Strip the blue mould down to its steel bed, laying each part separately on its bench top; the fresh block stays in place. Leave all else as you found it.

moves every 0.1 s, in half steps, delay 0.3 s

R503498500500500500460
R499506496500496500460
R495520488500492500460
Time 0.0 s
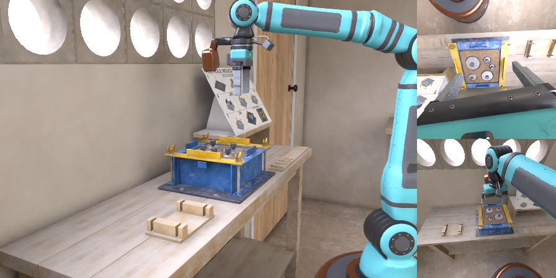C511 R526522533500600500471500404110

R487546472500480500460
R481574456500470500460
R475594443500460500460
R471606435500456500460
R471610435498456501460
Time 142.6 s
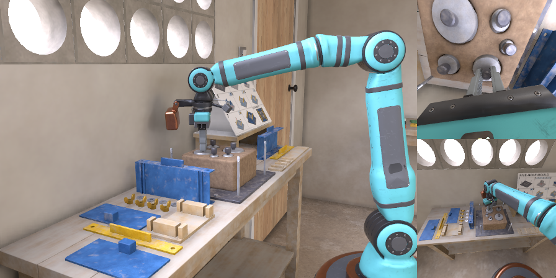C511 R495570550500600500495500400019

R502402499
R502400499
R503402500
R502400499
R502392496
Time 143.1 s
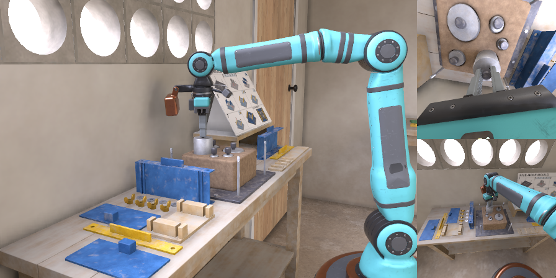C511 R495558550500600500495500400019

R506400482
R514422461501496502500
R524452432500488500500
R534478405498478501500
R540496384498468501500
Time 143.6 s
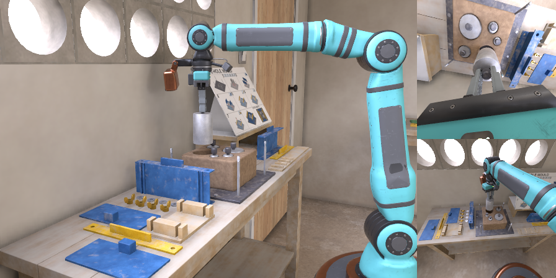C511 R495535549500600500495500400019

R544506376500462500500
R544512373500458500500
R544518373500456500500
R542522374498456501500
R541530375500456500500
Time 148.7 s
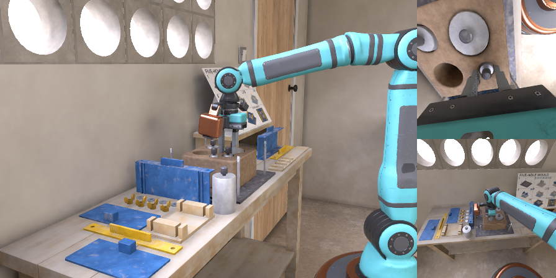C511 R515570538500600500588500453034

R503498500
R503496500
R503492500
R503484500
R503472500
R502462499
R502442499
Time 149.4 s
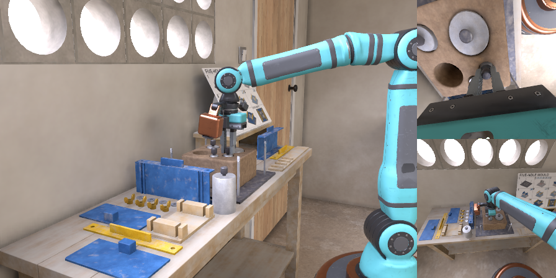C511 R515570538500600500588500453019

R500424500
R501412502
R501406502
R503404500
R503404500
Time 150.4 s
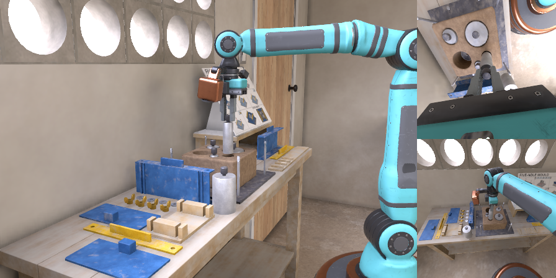C511 R515542538500600500588500453019

R571484608
R575490615500500500500
R577492618
R577494621
R579496620
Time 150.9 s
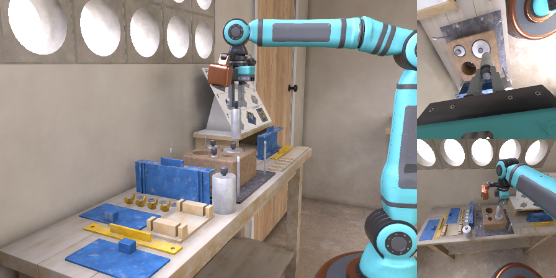C511 R524534552500600500588500453019

R577498618
R577498618
R576498619
R577500621
R576502619
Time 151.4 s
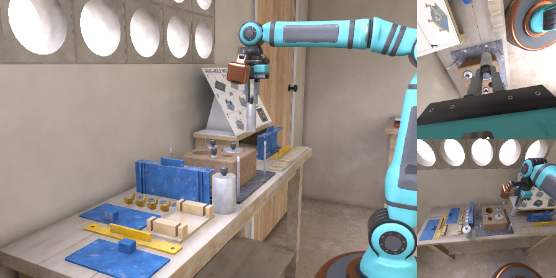C511 R540533578499600499588500453019

R576506616
R570514606
R561524593
R541548563
R524574534
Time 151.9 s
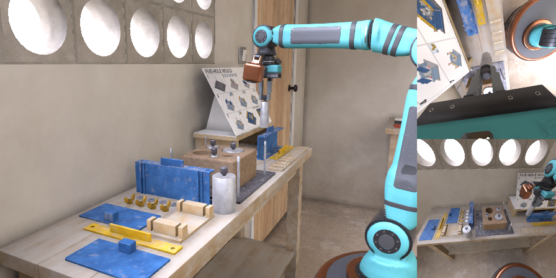C511 R555533604499600499588500453019

R510602512
R504620502
R502622499
R500614497
R502588499
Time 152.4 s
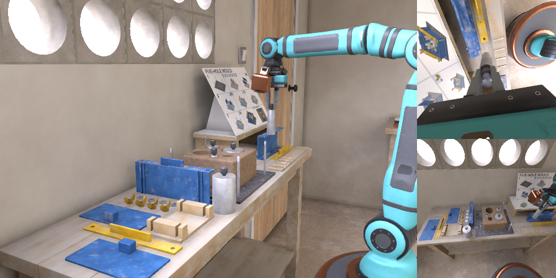C511 R564546617500600500588500453019

R503564497
R502538499
R502522499
R502510499
hold
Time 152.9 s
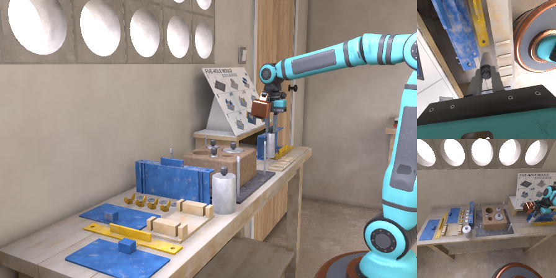C511 R564569617500600500588500453019

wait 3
R500496497
hold
R499498496
hold
hold
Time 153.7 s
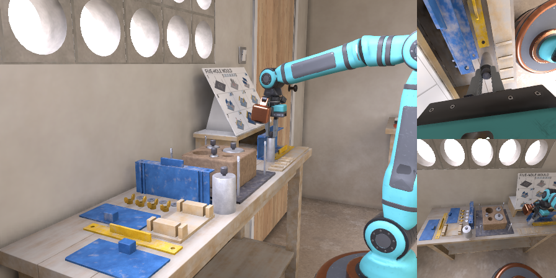C511 R564572617500600500588500453019

hold
hold
R502498499500500500515
hold
hold
hold
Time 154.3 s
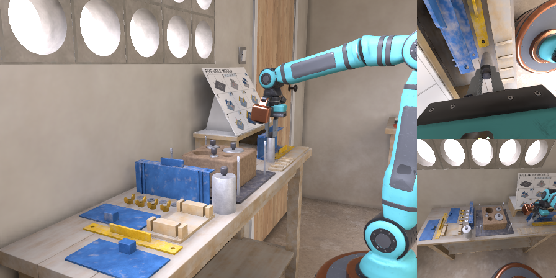C511 R563572617500600500588500453019

R502490499
R502476499
R499456496
R496438493
R479432481
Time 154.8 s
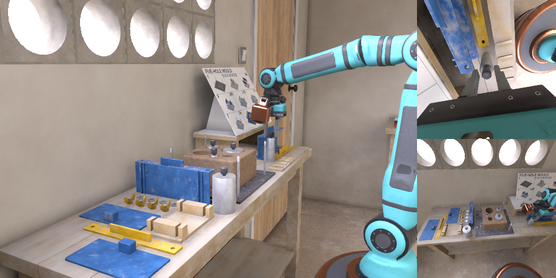C511 R563571617500600500588500453034

R455438462
R431452444
R413464429
R404472422
R398478418
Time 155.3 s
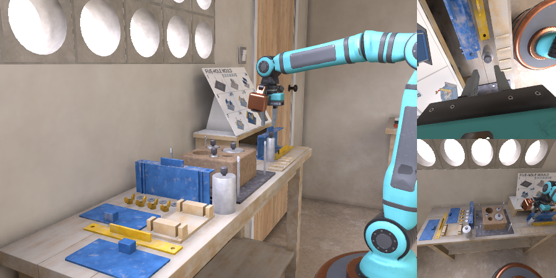C511 R559560613500600500588500453034

R397482417
R397488417
R397494420
R397500420
R397510420
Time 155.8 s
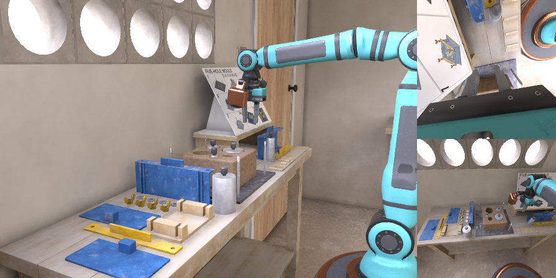C511 R538554596501600501588500453034

R397518420
R401526424
R409528431
R429530445
R455530462
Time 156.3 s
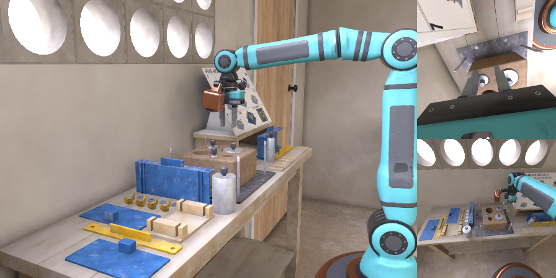C511 R518555581501600501588500453034

R479534481
R493544492
R499546498
R500540500
R501524502
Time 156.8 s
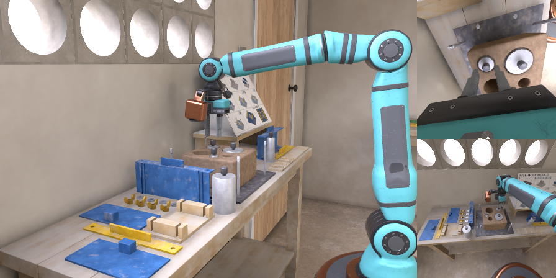C511 R504563569500600500588500453034

R503512500
hold
hold
hold
hold
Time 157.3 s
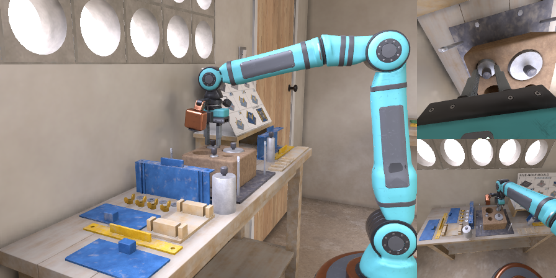C511 R503570570500600500588500453034

hold
hold
R501496502
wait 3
R503498500500500500466
hold
hold
R502498499
hold
R502492499
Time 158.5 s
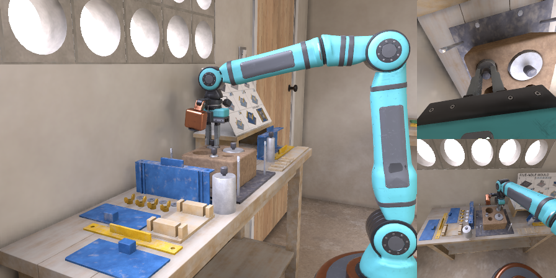C511 R503570570500600500588500453019

R502486499
R503476500
R503464500
R503446500
R502426499
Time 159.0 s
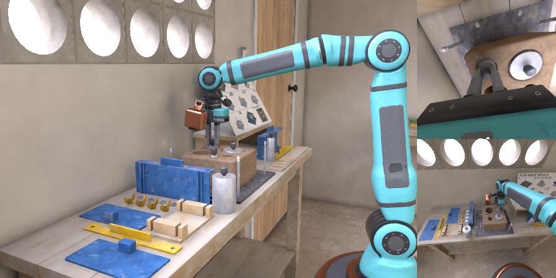C511 R503569570500600500588500453019

R502412499
R502408499
R503408500
R501410502
R503414500
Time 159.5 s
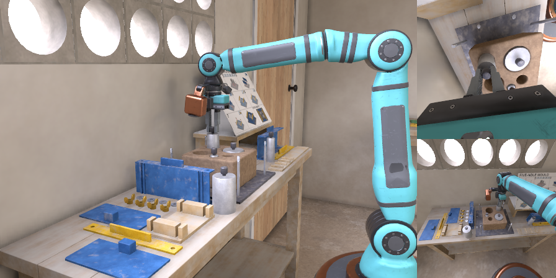C511 R503556570500600500588500453019

R507422505
R526438518
R548456535
R577470556
R595478568
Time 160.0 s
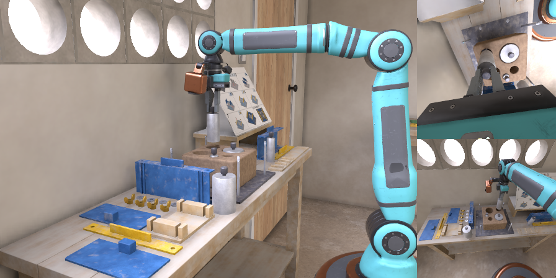C511 R504539570500600500588500453019

R605484579
R607490582500500500500
R603498586
R601508587
R594522591
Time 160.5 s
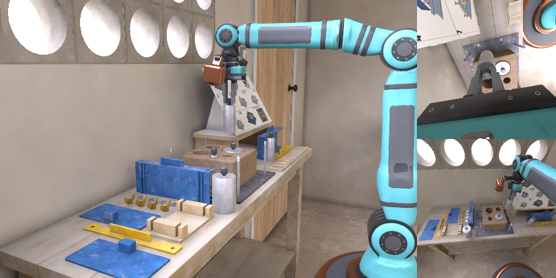C511 R521534583500600500588500453019

R589536592
R577556590
R565574579
R545596559
R530610538
